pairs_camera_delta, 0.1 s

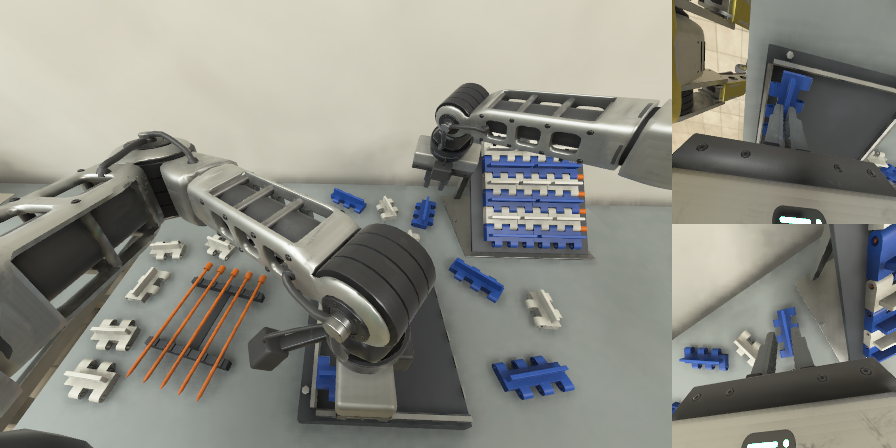R 225 -94 584, 15 38 91, 93 25 -26, 21. L 25 185 316, 0 71 71, 4 -71 70, 5. Base. Head 10 45. Camera 450, 0 -71 -71

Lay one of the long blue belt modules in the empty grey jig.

R: position x=+0 y=+2 z=+2 | L: position x=+2 y=+2 z=+2 rotation rx=-0.5 ry=+0.1 rz=-0.5 grip=-5 | base forward=+0 left=+0 turn_left=+0.0
